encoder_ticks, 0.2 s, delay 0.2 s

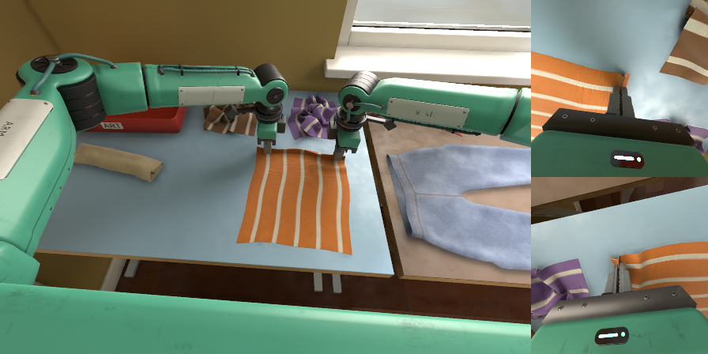R joints 86 35 -102 93 -95 76 -31, 618 -164 18, 1 0 -100, -100 0 -1, 2. L joints 85 18 -101 83 86 -77 -24, 628 34 19, 0 1 -100, 100 0 0, 2. Torso joints 551. Base. Head 4 54. Camera 130 4 572, 58 4 -81, 7 -100 0
3021,2442,891,3103,965,2908,1700,2,3013,2251,904,2987,3027,1167,1770,2,551,0,0,2048,2095,2662

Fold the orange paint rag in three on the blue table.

3045,2469,896,3174,943,2915,1747,3,3040,2276,910,3063,3010,1158,1823,3,552,0,0,2048,2095,2662
